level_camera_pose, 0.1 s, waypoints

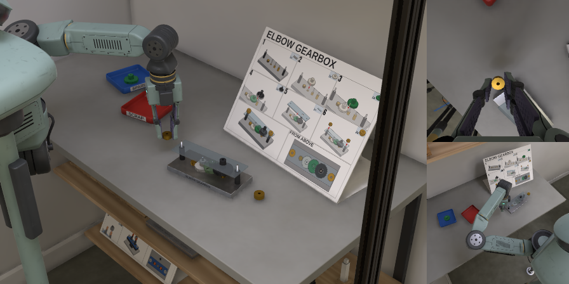R -135 909 1424, 0 100 0, 98 0 21, 24. Base. Camera 981, -1 55 83, 100 2 0
R466727606500600500598500521024 B500500500

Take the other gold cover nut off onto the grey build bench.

R466733607500600500600500507015 B499500500
